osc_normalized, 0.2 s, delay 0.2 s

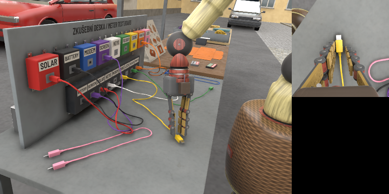R 445 133 38, -10 20 -97, 91 42 -1, 23. Base. Camera 539 814 435, 3 -92 -39, -99 -7 8

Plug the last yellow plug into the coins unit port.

[-0.003, 0.004, -0.016, 0.000, 0.000, 0.000, 0.66, 0.000, 0.000, 0.000]
